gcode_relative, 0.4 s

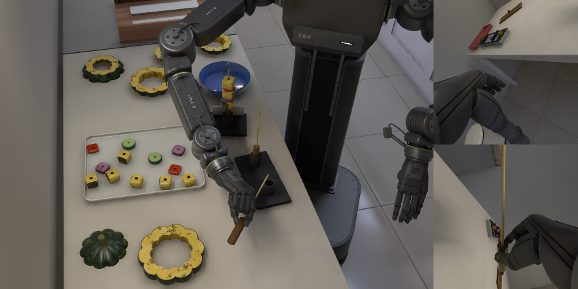R 685 -82 899, 68 20 -71, 18 89 42, 4, tips 14 29 104, 12 55 105, 5 37 55, -9 35 49, -18 34 45. L 502 260 886, 0 0 -100, -100 0 0, 81, tips 13 10 103, 18 -89 104, 3 -90 105, -11 -90 102, -24 -88 86. Base. Camera 1397 91 1850, -68 -22 -70, -31 95 0

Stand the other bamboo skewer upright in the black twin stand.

T1 G91 G1 X3.6 Y-9.0 Z8.9 A9.5 B7.1 C-10.2 S0.0
